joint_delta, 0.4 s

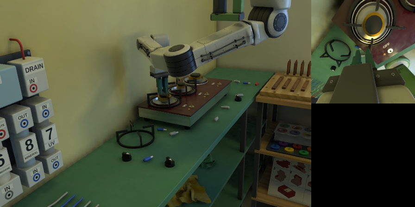R joints -59 75 91 103 -75 -93 -12, 766 44 174, 0 0 -100, -52 -85 0, 17. Torso joints 487. Base. Camera 54 1236 658, 50 -79 -37, -86 -51 -6

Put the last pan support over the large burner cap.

R445477488471522489243504 B500500500
